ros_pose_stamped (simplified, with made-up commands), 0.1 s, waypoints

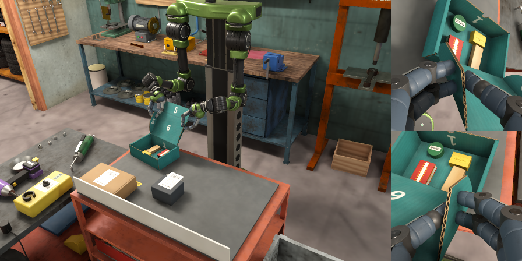R 478 -113 1015, 63 28 -73, 35 -94 -6, 0, tips 0 -10 144, 12 8 146, -12 4 143. L 497 134 1028, 53 -42 -73, 5 -85 52, 3, tips 0 12 145, 12 -10 145, -12 -6 144. Base. Camera 1722 1178 1968, -67 -53 -52, -60 80 -4
right_pose: {position: {x: 0.4779, y: -0.1133, z: 1.0153}, orientation: {x: -0.917, y: -0.155, z: -0.357, w: 0.091}}
right_gripper: {position: 0.0000}
right_thumb: {thumb_x: 0.0000, thumb_y: -0.0095, thumb_z: 0.1444}
right_index: {index_x: 0.0115, index_y: 0.0078, index_z: 0.1458}
right_middle: {middle_x: -0.0115, middle_y: 0.0039, middle_z: 0.1434}
left_pose: {position: {x: 0.4966, y: 0.1339, z: 1.0278}, orientation: {x: 0.926, y: 0.099, z: 0.261, w: 0.255}}
left_gripper: {position: 0.0032}
left_thumb: {thumb_x: 0.0000, thumb_y: 0.0122, thumb_z: 0.1445}
left_index: {index_x: 0.0115, index_y: -0.0102, index_z: 0.1453}
left_middle: {middle_x: -0.0115, middle_y: -0.0061, middle_z: 0.1438}
base: {forward: 0.0000, left: 0.0000, turn_left: 0.000}

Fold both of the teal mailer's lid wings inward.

right_pose: {position: {x: 0.4779, y: -0.1125, z: 1.0146}, orientation: {x: -0.916, y: -0.156, z: -0.358, w: 0.093}}
right_thumb: {thumb_x: 0.0000, thumb_y: 0.0102, thumb_z: 0.1340}
right_index: {index_x: 0.0115, index_y: -0.0063, index_z: 0.1388}
right_middle: {middle_x: -0.0115, middle_y: -0.0110, middle_z: 0.1361}
left_pose: {position: {x: 0.5056, y: 0.1593, z: 1.0436}, orientation: {x: 0.899, y: 0.186, z: 0.124, w: 0.376}}
left_gripper: {position: 0.0185}
left_thumb: {thumb_x: 0.0000, thumb_y: 0.0182, thumb_z: 0.1455}
left_index: {index_x: 0.0115, index_y: -0.0172, index_z: 0.1463}
left_middle: {middle_x: -0.0115, middle_y: -0.0151, middle_z: 0.1458}
base: {forward: 0.0000, left: 0.0003, turn_left: 0.000}
